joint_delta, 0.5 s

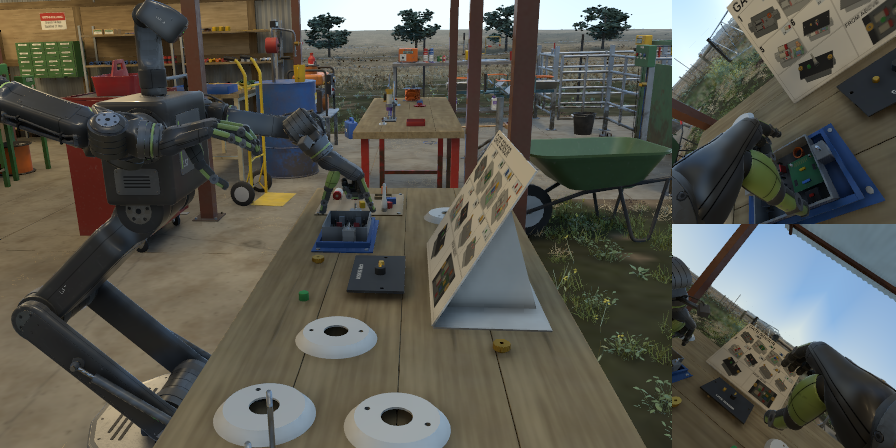R joints 56 140 -67 135 -136 -20 -120, 330 -401 245, 67 19 -71, 69 18 70, 70, tips 15 5 125, 21 89 126, 4 89 125, -12 90 122, -27 91 108. L joints 81 6 -79 95 44 -99 86, 492 -68 75, 1 -2 -100, -100 -8 -1, 71, tips 15 12 123, 15 -106 124, 6 -43 74, -10 -41 66, -22 -40 59. Torso joints 307. Base. Camera 636 -1460 460, -12 95 -29, 99 12 -3

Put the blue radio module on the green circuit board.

R500500501501500501500499t500500500i500500500m500500500r500500500l500500500 L522548535530545540394480t500483502i500511502m500500499r500500500l501500499 B500500500
